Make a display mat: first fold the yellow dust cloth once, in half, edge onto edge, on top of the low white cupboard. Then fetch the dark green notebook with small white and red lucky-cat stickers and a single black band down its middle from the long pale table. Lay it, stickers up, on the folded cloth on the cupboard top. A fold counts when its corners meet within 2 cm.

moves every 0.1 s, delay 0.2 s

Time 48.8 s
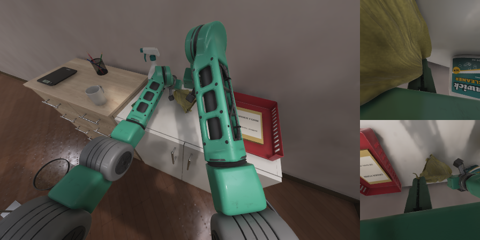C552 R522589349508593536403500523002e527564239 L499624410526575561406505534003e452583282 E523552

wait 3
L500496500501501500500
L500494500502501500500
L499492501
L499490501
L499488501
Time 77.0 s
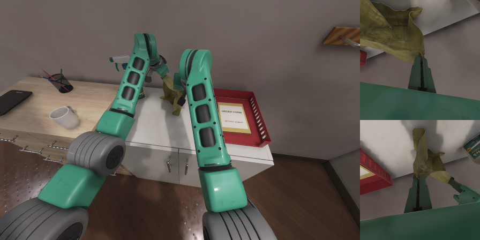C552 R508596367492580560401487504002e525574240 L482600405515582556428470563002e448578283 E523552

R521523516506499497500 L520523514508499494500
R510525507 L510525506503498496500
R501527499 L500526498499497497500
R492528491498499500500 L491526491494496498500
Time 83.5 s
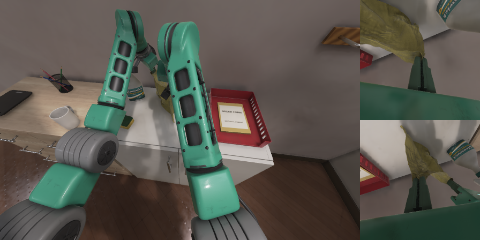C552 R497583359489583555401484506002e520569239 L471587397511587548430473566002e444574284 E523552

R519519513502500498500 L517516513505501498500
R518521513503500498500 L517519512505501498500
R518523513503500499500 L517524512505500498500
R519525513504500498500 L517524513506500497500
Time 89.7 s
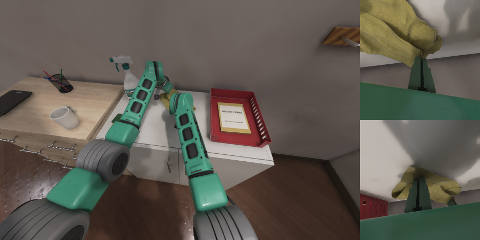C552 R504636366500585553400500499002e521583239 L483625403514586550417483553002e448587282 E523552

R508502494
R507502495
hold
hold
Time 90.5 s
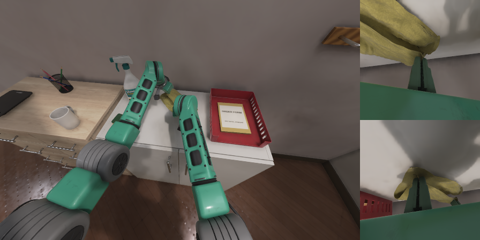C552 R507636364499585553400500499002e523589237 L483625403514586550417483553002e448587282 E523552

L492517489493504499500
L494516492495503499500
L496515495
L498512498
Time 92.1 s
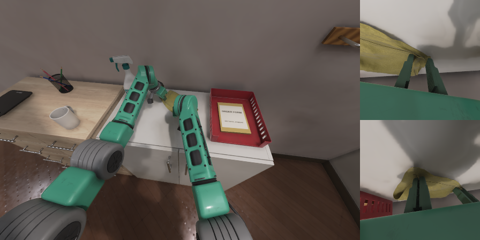C552 R507636364500585553400500499002e523589237 L476635399519590538420492559030e443587283 E523552

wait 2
L499495499
L499489498
L499480495
L499475491
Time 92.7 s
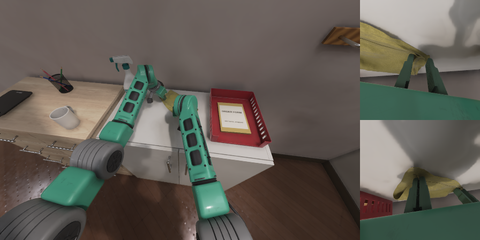C552 R507636364500585553400500499002e523589237 L475632399519590538420492559030e443587283 E523552

L499474488
L499478487
L499487491
L499495496
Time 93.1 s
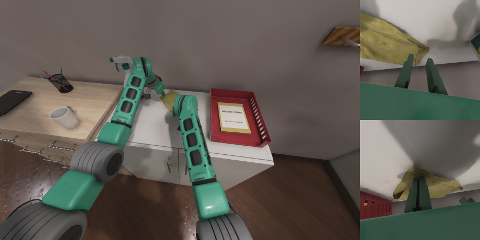C552 R507636364500585553400500499002e523589237 L475622395519590539420492559030e443589281 E523552

hold
hold
L502504504500497499477
L504509508500494499500
L506513510500492498500
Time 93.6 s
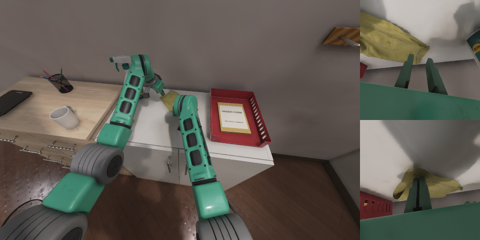C552 R507636364500585553400500499002e523589237 L475621394519590538419492559030e443589281 E523552

L507514512500491498500
L506516511500492498500
L505516510500495499500
L503516507
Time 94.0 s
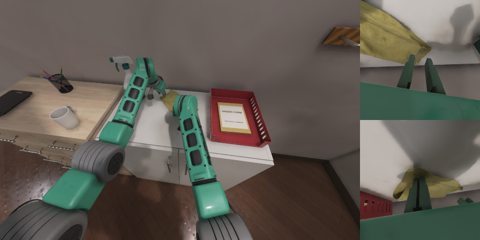C552 R507636364500585553400500499002e523589237 L477626398517590540414494550021e444587282 E523552

L502514506500499500500
L502512504
L501509502
L500505501
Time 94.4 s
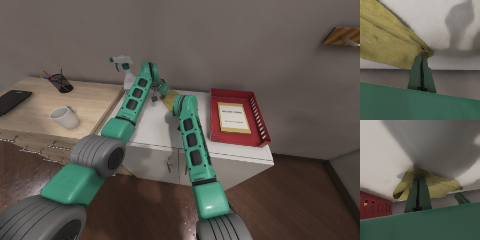C552 R507636364500585553400500499002e523589237 L478633402516590540411495546003e446582284 E523552

hold
hold
hold
hold
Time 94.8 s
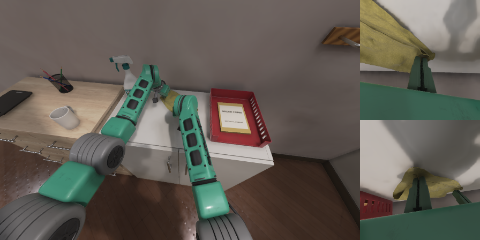C552 R507636364500585553400500499002e523589237 L478634402516590541411495546003e446582285 E523552

L500501499
hold
L500502499
L500502500
hold
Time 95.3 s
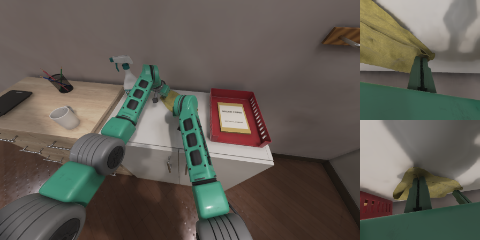C552 R507636364500585553400500499002e523589237 L478635402516590541411495546003e446582284 E523552

hold
hold
L500501500
hold
L500502499
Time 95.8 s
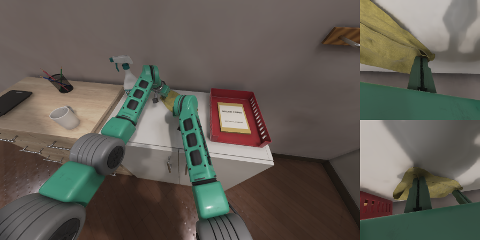C552 R507636364500585553400500499002e523589237 L478635402516590541411495546003e446582285 E523552

hold
L500502499
hold
hold
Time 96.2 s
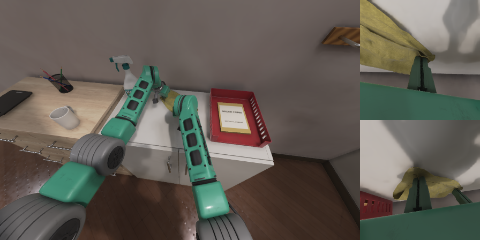C552 R507636364500585553400500499002e523589237 L478636402516590541411495546003e446582284 E523552

hold
L500501500
hold
L500502500
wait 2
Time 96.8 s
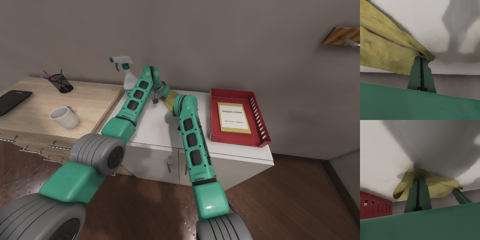C552 R507636364500585553400500499002e523589237 L478636402516590541411495546003e446582284 E523552

L500501499
hold
hold
hold
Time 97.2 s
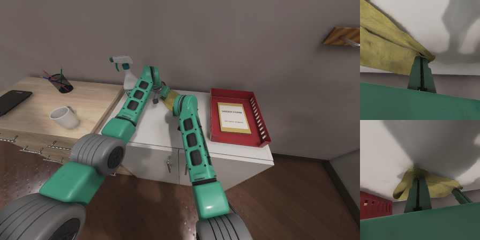C552 R507636364500585553400500499002e523589237 L478636402516590541411495546003e446582284 E523552

L500502500
hold
hold
L500502499
hold
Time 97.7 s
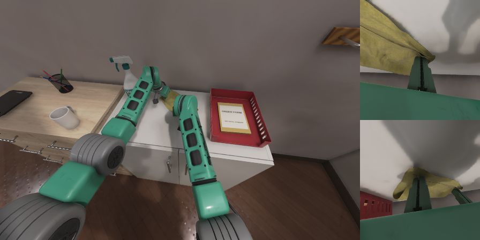C552 R507636364500585553400500499002e523589237 L479636402516590541411495546003e446582284 E523552

hold
L499502499
L495502499
L492502499
L491502499
L493502499
hold
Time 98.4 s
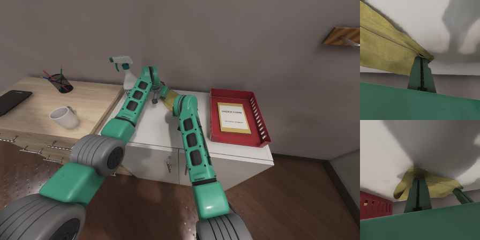C552 R507636364500585553400500499002e523589236 L477636402516590541411495546003e444584284 E523552

hold
hold
L499496499
L498490498
L498481496
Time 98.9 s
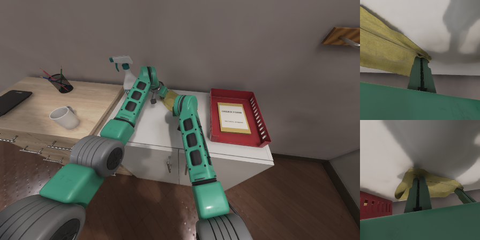C552 R507636364500585553400500499002e523589236 L476636402516590541411495546003e444584284 E523552

L499475492500500500527
L501472487
L502477484
L501487488
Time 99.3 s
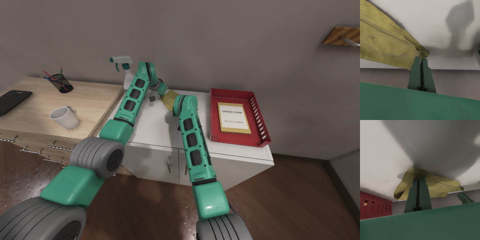C552 R507636364500585553400500499002e523589237 L475629400516590541411495546003e444586283 E523552

L501495495
hold
L500500500
hold
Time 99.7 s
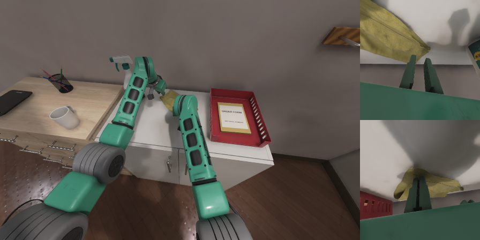C552 R507636364500585553400500499002e523589237 L476623396516590541411495546029e444589281 E523552

hold
hold
R500500499 L498493494500498500500
R500498499 L496486487500496500500
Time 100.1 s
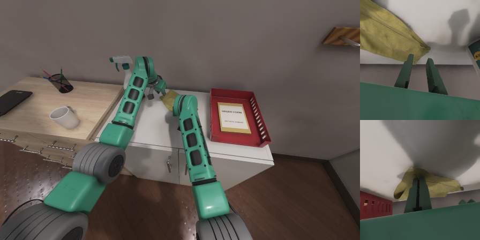C552 R507636364500585553400500499002e523589237 L476623396516590541411495546030e444589281 E523552

R500496499 L493481480499494501500
R500493500 L490481476498492501500
R500493500 L488482473497492501500
R500494501 L485487471496492501540
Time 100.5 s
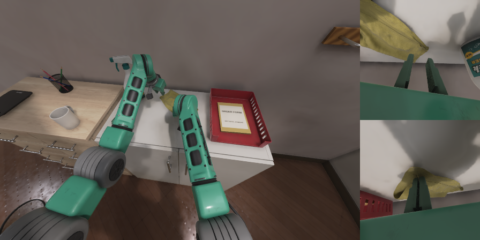C552 R507635363500585553400500499002e523589237 L474618391514590541409495541030e444593279 E523552

R500497500 L482490469496492501540
R500497500 L480492469495493501540
R500498500 L476492468494493501540
R500497500 L473492468493493500540
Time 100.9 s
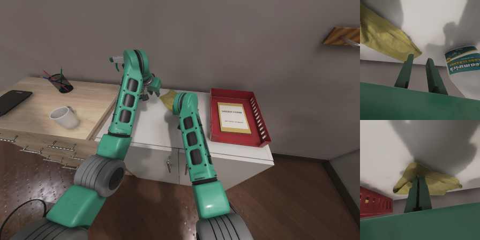C552 R507633363500585553400500499002e523588237 L467611378507592539404495529033e442599272 E523552

R500497500 L470493467492492500540
L467494467492493501540
R500499500 L465495466491493501540
R500499500 L461496465490493500533
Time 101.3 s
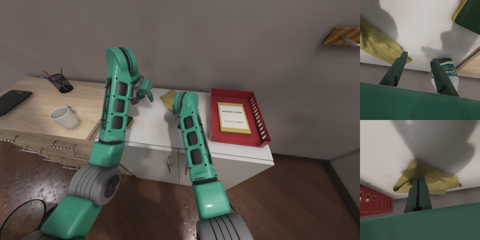C552 R507632363500585553400500499002e523588237 L455608364504595530402497519067e438601268 E523552

L459496465490494500500
R499499500 L457496465489494500500
L461497468490495500500
L469499475492496500500
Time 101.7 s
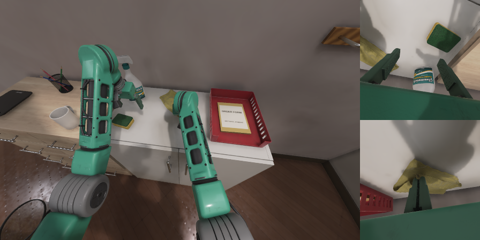C552 R507631363500585553400500499002e523588237 L439606350501598518401499511103e430593258 E523552

L483499487
L494499495498499500500
hold
hold
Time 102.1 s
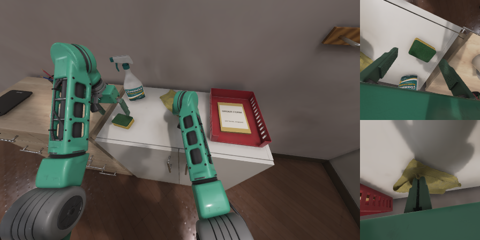C552 R507631363500585553400500499002e523588237 L428605341501600509400500506104e427586252 E523552

R501500500
hold
R502500500 B500500501
R504500499500501500500 B500500503
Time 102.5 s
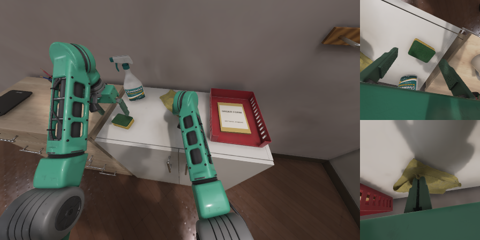C552 R507631363500585553400500499002e523588237 L428605341501600509400500506104e427586252 E523552

R505500499 B500500504
R506500499500501500500 B500500505
R507500499500501500500 B500500506
R509501499500502500500 B500500507
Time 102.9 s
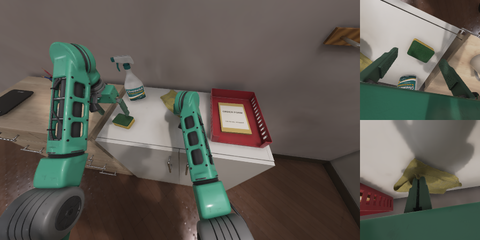C552 R509631363500585553400500500002e524589237 L428605341501600509400500506104e427586252 E523552

R510500498 B500500508
R511500498500502500500 B500500509
R513500498500502499500 B500500510
R514501498500502499500 B500500511
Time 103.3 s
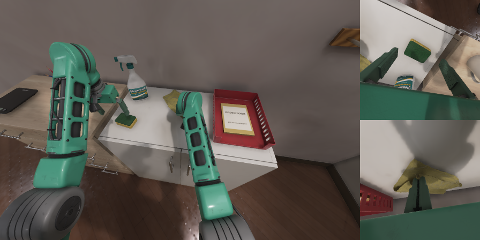C552 R513631362501585553400500502002e525591236 L428605341501600509400500506104e427586252 E523552

R514500497500502500500 B500500512
R515500497500503500500 B500500513
R517500496500503500500 B500500514
R519499496500503500500 B500500515
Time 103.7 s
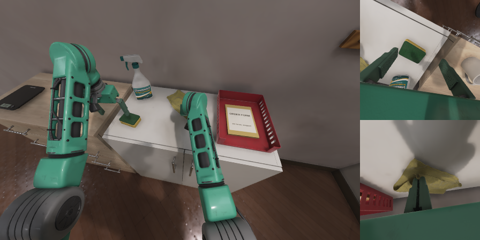C552 R518631361503585553400500505002e527593235 L428605341501600509400500506104e427586252 E523552

R520501495500503500500 B500500515
R520500495500503500500 B500500516
R521500495500504500500 B500500517
R522499495500504500500 B500500519
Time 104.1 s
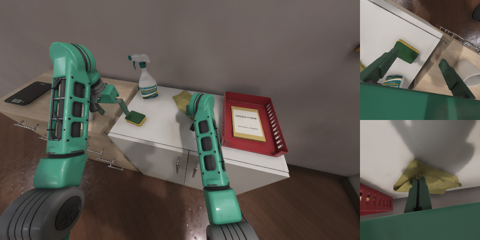C552 R526631359506584553400500510002e530597233 L428605341501600509400500506104e427586252 E523552

R523500493500504500500 B500500519
R524500493500504500500 B500500520
R524501492499504500500 B500500520
R525500492500504500500 B500500521
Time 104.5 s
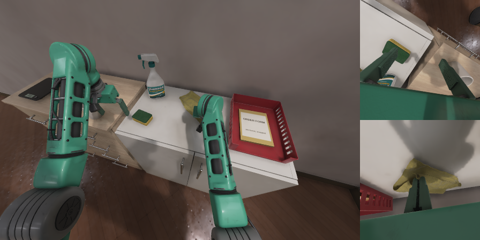C552 R535631357508584553401500515002e533599231 L428605341501600509400500506104e427586252 E523552

R526500491500505500500 B500500522
R526501490500505500500 B500500522
R526500490500504499500 B500500523
R527500489500504499500 B500500523
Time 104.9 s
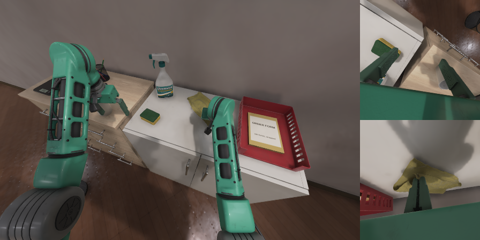C552 R546631353512585552402500522002e537603229 L428605341501600509400500506104e427586251 E523552

R527499488500505500500 B500500524
R527501487499505500500 B500500524
R528500487500505500500 B500500525
R528500487500505500500 B500500524
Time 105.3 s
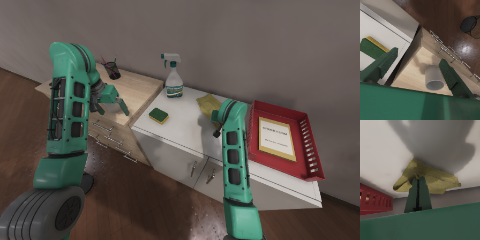C552 R556631349515584551404500527002e540606226 L428605341501600509400500506104e427586252 E523552

R528501485500505500500 B500500525
R528500485500505500500 B500500525
R527500485500506500500 B500500525
R527500484500506500500 B500500526
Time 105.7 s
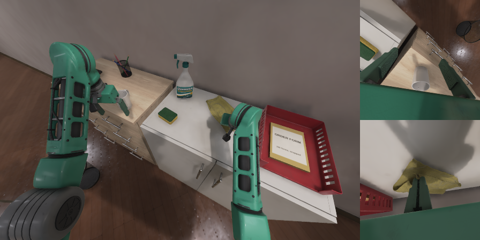C552 R569631342519584550406500535002e544610222 L428605341501600509400500506104e426586251 E523552

R527500483500505500500 B500500526
R527500482499505500500 B500500526
R527500482499505500500 B500500525
R527500482500505500500 B500500526
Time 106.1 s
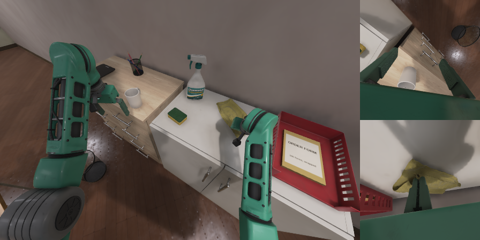C552 R579631336522584549409500542002e547612219 L428605341501600509400500506104e427586252 E523552

R526500481500505500500 B500500526
R525500481500505500500 B500500526
R525500481500505500500 B500500525
R525500480500505499500 B500500525
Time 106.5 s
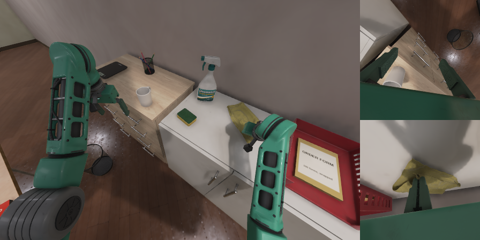C552 R591631328525585547412500548002e550614215 L428605341501600509400500506104e427586252 E523552

R524500480500505499500 B500500525
R523500480500505500500 B500500525
R522501480499505500500 B500500524
R522500479499505500500 B500500524
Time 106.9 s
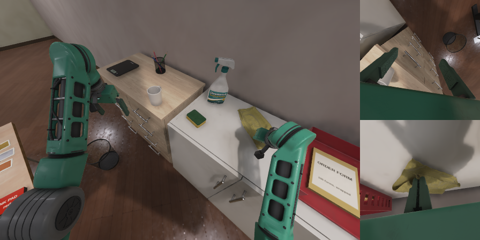C552 R602631318530584545416500555002e553618210 L428605341501600509400500506104e427586251 E523552

R521500480500505500500 B500500523
R520500480500505500500 B500500523
R519500480500505500500 B500500522
R519500480500504500500 B500500522
